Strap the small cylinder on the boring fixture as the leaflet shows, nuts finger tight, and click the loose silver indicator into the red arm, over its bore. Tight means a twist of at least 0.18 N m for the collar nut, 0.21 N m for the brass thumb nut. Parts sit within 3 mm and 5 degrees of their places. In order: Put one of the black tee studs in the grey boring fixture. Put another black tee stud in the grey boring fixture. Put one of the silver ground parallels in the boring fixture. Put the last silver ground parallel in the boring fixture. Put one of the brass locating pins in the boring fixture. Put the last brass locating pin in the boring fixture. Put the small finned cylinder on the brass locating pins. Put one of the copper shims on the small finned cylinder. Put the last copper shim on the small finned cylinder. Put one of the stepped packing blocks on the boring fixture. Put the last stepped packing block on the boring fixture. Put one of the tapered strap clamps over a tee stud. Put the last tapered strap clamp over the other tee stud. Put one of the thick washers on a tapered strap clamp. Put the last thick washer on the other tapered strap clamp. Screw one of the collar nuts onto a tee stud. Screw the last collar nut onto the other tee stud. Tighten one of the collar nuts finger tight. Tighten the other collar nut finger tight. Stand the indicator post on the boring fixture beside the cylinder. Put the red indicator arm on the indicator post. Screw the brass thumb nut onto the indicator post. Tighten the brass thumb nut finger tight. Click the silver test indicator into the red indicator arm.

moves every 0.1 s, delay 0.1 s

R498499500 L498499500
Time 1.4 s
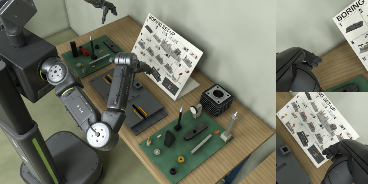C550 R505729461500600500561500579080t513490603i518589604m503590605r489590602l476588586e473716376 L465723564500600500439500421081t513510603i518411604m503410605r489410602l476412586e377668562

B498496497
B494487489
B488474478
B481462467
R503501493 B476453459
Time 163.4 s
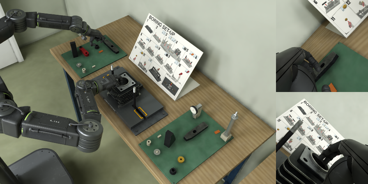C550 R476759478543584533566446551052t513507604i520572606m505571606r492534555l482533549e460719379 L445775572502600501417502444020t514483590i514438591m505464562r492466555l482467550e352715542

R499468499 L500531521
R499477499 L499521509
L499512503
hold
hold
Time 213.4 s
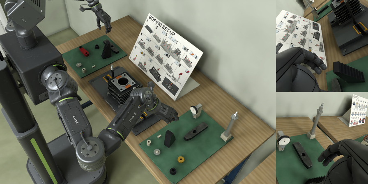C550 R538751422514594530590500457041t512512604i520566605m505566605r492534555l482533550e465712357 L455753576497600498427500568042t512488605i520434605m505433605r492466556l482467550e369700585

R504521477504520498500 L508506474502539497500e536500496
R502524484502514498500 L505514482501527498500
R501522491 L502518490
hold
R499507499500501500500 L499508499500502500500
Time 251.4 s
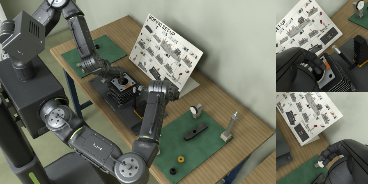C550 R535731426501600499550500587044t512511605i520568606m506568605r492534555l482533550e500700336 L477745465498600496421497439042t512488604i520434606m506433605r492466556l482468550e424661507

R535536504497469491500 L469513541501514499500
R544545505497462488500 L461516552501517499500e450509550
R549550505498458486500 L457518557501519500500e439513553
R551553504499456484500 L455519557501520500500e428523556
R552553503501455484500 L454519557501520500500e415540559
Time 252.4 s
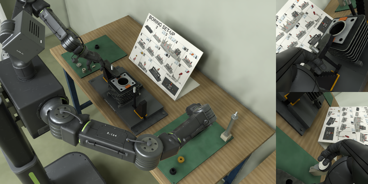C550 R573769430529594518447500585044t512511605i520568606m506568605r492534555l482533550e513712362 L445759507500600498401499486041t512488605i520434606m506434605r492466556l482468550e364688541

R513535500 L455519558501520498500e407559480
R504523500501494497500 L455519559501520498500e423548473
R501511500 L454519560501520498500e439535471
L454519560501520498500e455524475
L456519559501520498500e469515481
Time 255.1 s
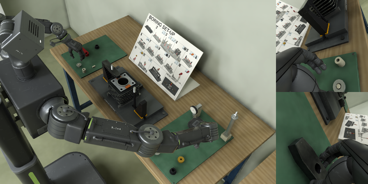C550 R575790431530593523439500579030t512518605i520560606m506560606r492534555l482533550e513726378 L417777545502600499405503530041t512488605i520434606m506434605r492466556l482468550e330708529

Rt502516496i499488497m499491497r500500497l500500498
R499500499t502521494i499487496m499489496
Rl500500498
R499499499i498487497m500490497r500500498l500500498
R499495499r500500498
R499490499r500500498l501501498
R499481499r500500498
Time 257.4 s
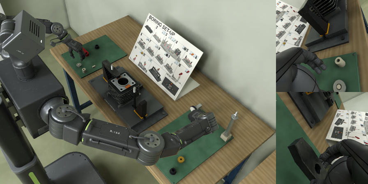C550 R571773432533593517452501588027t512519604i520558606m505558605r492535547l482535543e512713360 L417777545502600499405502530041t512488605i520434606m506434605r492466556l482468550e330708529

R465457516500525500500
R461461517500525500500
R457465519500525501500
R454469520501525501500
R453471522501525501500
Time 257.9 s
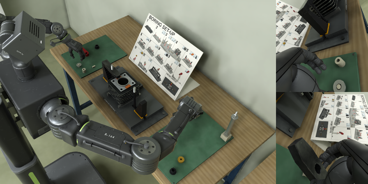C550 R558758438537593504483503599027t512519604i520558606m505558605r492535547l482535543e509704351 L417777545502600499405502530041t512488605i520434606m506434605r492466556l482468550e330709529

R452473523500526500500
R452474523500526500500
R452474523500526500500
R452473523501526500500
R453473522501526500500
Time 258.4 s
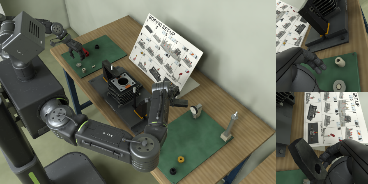C550 R540749446536593491517503599027t512519604i520558606m505558605r492535547l482535543e511699354 L417777545502600499405502530041t512488605i520434606m506434605r492466556l482468550e330709529

R452474522500526500500
R452474522500526500500e511475547
R452476522500526501500e507463553
R452478523500526501500e501449559
R453483522499526501500e491436564
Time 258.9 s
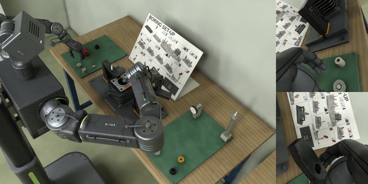C550 R522740454530593480549503587027t512519604i520558606m505558605r492535547l482535543e514689371 L417777545502600499405502530041t512488605i520434606m506434605r492466556l482468550e330708529

R454489521499526501500e481430568
R458501518499525500500e475438569
R463513516499524500500e473453567
R473521511499518500500e477469555
R483522506e482481540
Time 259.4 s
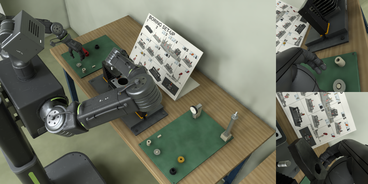C550 R505739462521593470574504567027t512519604i520558606m505558605r492535547l482535543e506668396 L417778545502600499405503530041t512488605i520434606m506434605r492466556l482468550e330708529

R492515502500505500500e489489523
Re494495511
hold
hold
hold
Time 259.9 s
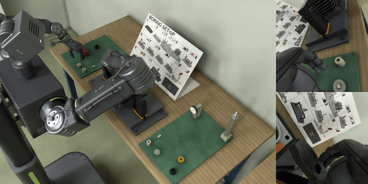C550 R502745463519593469578505562027t512519604i520558606m505558605r492535547l482535543e503665402 L417778545502600499405503530041t512488605i520434606m506434605r492466556l482468550e330708529

hold
R499499499502500499500e498497501
R499500499503500497500e495494504
R498501500504500496500e493492507
R498502500504500496500e492492508
R499503500503500497500e492492508
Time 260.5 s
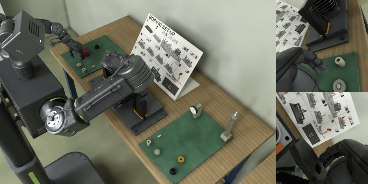C550 R501746464522593472579500562027t512519604i520558606m505558605r492535547l482535543e502663403 L417777545502600499405503530041t512488605i520434606m506434605r492466556l482468550e330708529

R499504499e492493508
R500505498e493494508
R499505498e493495508
R499505499e495497508
R499505499t500521494i499488497r500501500e497500507
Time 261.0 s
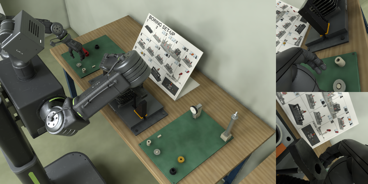C550 R501748464523593473578498562027t512519604i520558606m505558605r492535547l482535543e499661406 L417777545502600499405503530041t512488605i520434606m506434605r492466556l482468550e330708529

R500505499e499503506
R500506498e500504505
R500506498
R499506498
R499506499
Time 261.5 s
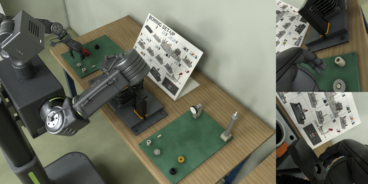C550 R501751464523593473579498562027t511519604i520558606m505559605r492536547l482535543e499662408 L417778545502600499405503530041t512488605i520434606m506434605r492466556l482468550e330708529

R499506499
R499506499
R500506498
R500505498
R500505498
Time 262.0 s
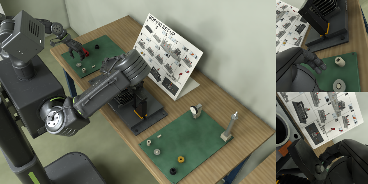C550 R501754464523593473579498562027t511519604i520558606m505559605r492536547l482535543e500664409 L417778545502600499405503530041t512488605i520434606m506434605r492466556l482468550e330708529

R499506499
R499506499
R499506499
R499505499
hold
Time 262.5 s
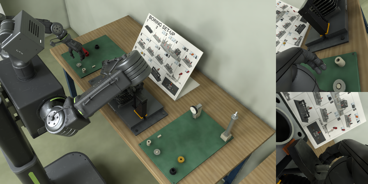C550 R501757464523593473579498562027t511519604i520558606m505559605r492536547l482535543e501666411 L417778545502600499405503530041t512488605i520434606m506434605r492466556l482468550e330708529

R499501499t502521494
hold
hold
R500501498t502516496i499491497m499493497 L500507499
R500501498500499500500t501505499i500497499m500497499 L499515500
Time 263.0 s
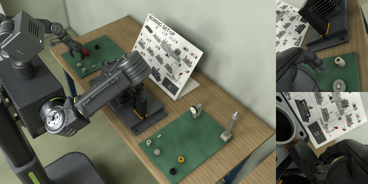C550 R501758464524593473578498562027t511519604i520558606m505559605r492536547l482535543e501667411 L417778545502600499405503530041t512488605i520434606m506434605r492466556l482468550e330708529

Rt500499500i500501500m500501500 L499524500
Rt500499500i500501500 L499528500t500497500i500503500m500503500
Rt500498500i500502500m500502500 L499528499t500495500i500506500m500505500
Rt500498500i500502500m500502500 L499523499
Rt500495500i500507500m500506500r500499501l500500501 L499516499t500495500i500506500m500505500
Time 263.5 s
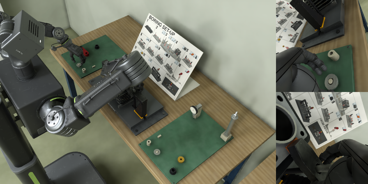C550 R501758464524593473578498563033t511516604i520561606m505562605r492536547l482535543e501667411 L416789545502600499405503530032t512484605i520439606m506438605r492466556l482468550e334708532

Rt501494500i500508500m500506500r500500503l500499503 Lt500496500i500506500m500505500
Rt501496500i500506500r500498505 Lt500496500i500506500m500505500
R499498499i500502500r500499503l500498504 Lt500496500i500501500m500505500
R499493499t501500500r500498503l500500503 Lt500495500m500505500
R499485499r500499503 Lt500499500i500504499m500501500
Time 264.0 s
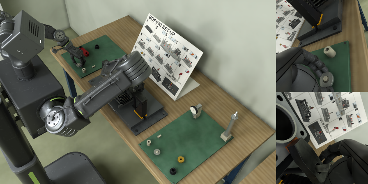C550 R501758464524593473578498563043t512511604i520568606m505567605r492534552l482533547e501667411 L416790545502600499405503530024t512480605i520442606m506444606r492466556l482468550e335708532

R500475499l500500501e494484489 Lt501495499i499507499m499502499r500500499
R500467499l500500501e492479485 L500498499r500500497l500500498
R500465498r500500501 L500495499
R499469498r500500501 L500491499t500495499m500502499
R499479499 L500485499r500500498l500499498
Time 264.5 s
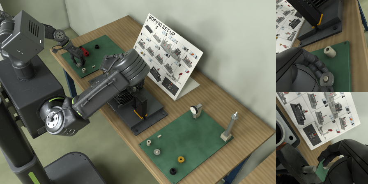C550 R501747464524593473578498563043t512511604i520568606m505567605r492533555l482534549e498660406 L416789545502600499405503530023t513479605i520443606m505444605r492466553l482467548e335708532

Rl501499501 L500480499
R500495499 L499480498
L500483498r500499498l500499499
hold
L500494499t501494499
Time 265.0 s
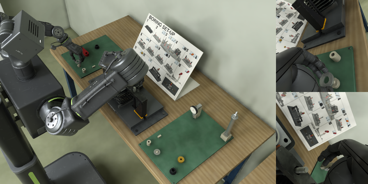C550 R501744464524593473578498563043t512511604i520568606m505567605r492533555l482533550e498659404 L416783545502600499405503530023t512480605i520444606m505445605r492466550l482466546e332708530

L500497499l500500499
Lr500499499
Lt501493498
hold
hold
hold
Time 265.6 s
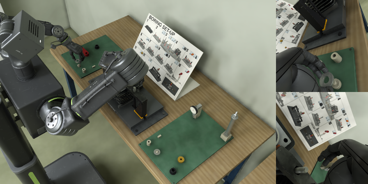C550 R501744464524593473578498563043t512511604i520568606m505567605r492533555l482533550e498659404 L416783546502600499405503530023t512479604i520444606m505445605r492465549l482466545e332708530

R501500498 L500499498i499506498
R501500497 L501498497r499500499l500500499
Lt501493499
hold
L500499499
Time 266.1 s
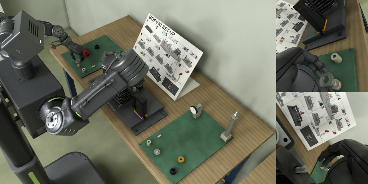C550 R502745464524593473578498563043t512511604i520568606m505567605r492533555l482533550e498659404 L417782545502600499405503530023t512480604i520444606m505445605r491465548l482466544e332708530

hold
hold
hold
R503502491501499501500t500501500i500499500m500499500 L502492497500498500500
R507504480503499502500 L505483494500496500500
R515508462505498503500 L511468489500491500500
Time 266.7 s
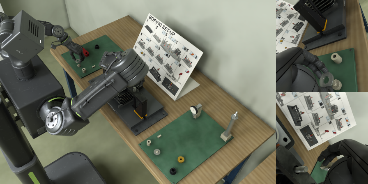C550 R502745462523594474578498563042t512512604i520567606m505566605r492533555l482533550e499659402 L417781545502600499404503528023t512480604i520444606m505445605r491465548l481466544e331708530

R521512446506497505500 L518456483500486500500
R525515434508495506500e523531406 L527449476500482499500
R527517428508495507500e520553384 L535448471500480499500
R527519426508495508500e508576370 L543454465499480499500
R527519426508495508500e487595365 L548461462499479499500
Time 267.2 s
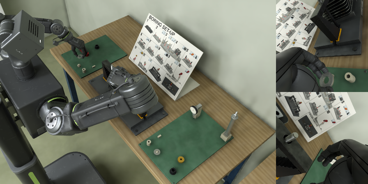C550 R511750442518597483574498567042t512512604i520567606m505566605r492533555l482533550e507672366 L426765538503600499401503510023t512480604i520444606m505445605r491465548l481466544e331707530

R527521426508495508500e462606371 L552468458499479499500
R527523426509495507500 L553472457499479498500
R526530428509496507500e428591412 L554474456499480498500
R524537433509496507500e428566436 L554475456499480498500
R520546444507496506500e446531460 L554476456500480498500
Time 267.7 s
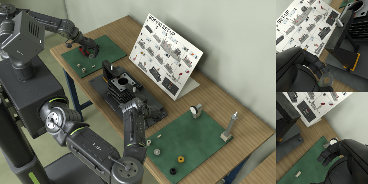C550 R521759416508600496570498572042t512512604i520567606m505566605r492533555l482533550e488709324 L446753523503600499401503483023t512480604i520444606m505445605r491465548l481466544e352700540

R516549457505497505500e467508478 L554477456500480498500e587481511
R510545473503498503500e488494491 L553479457500481498500
R505537485e500492499 L549483460500482498500
R501524493e504494502 L536494469500486498500
L522504480
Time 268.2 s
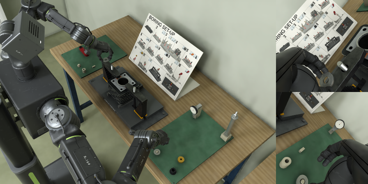C550 R527776402502600502567498574041t512512604i520567606m505566605r492533555l482533550e481710319 L467746507504600500409504459023t512480604i520444606m505445605r491465548l481466544e385693542

L510508490
L503506496499498499500
hold
L499500500
hold
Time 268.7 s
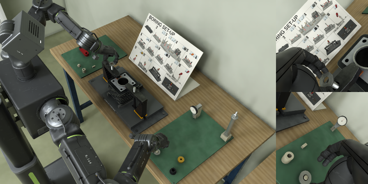C550 R527778402502600502567497574041t512512604i520567606m505566605r492533555l482533550e481710319 L471748503505600500412505454023t512480604i520444606m505445605r491465548l481466544e390694541

hold
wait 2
R498498502 L497500501
L497500502
hold
hold
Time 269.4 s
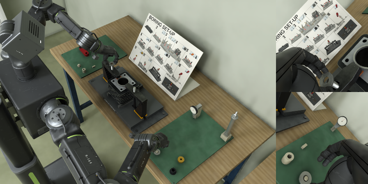C550 R526777402502600502567497574041t512512604i520567606m505566605r492533555l482533550e481710319 L471748504505600500412505454023t512480604i520444606m505445605r491465548l481466544e389694541

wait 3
L499500500501500501500
L500501499
L500501499501500502500
L500502499e506493497
L500503499e504491498
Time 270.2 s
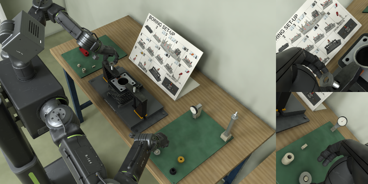C550 R526777403502600502567497574041t512512604i520567606m505566605r492533555l482533550e481710319 L471748504504600501412504454023t512480604i520444606m505445605r491465548l481466544e391693541

L499505499e503492498
L499506500
L498506500
L498506500
L498506500
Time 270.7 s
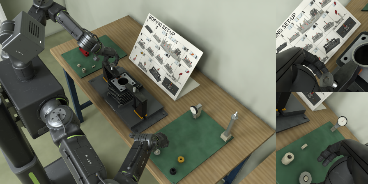C550 R526777402502600502567497574041t512512604i520567606m505566605r492533555l482533550e481710319 L471750503503600501411503454023t512480604i520444606m505445605r491465548l481466544e391692540

L499507500
L499507500
L499506500
L499506500
L499506500
